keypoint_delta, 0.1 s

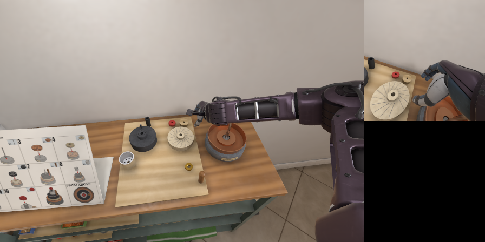R 58 497 456, -29 95 13, 13 -9 99, 46, tips 12 10 104, 20 68 105, 5 69 105, -8 34 55, -18 33 51. Base. Camera 663, 0 75 66, 100 0 0

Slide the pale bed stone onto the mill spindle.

R479547514505499475494506486t500500500i500500500m500500500r500500500l500500499
